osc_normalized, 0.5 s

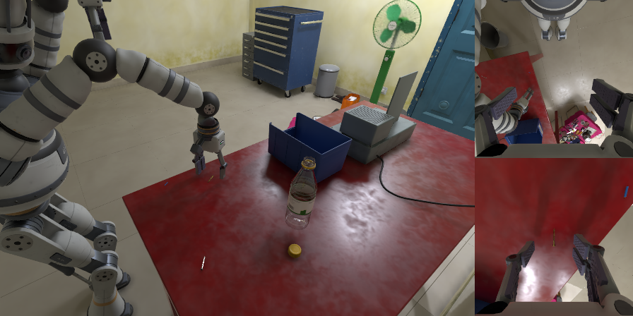R 502 -188 33, 0 0 -100, -67 74 0, 69. L 281 0 394, 0 0 -100, 0 100 0, 120. Camera 325 -819 561, 32 74 -59, 92 -39 0

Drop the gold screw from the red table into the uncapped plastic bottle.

[-0.002, 0.001, -0.103, 0.000, 0.006, 0.002, 0.65, 0.000, 0.000, 0.000, 0.000, 0.000, 0.000, -1.00]
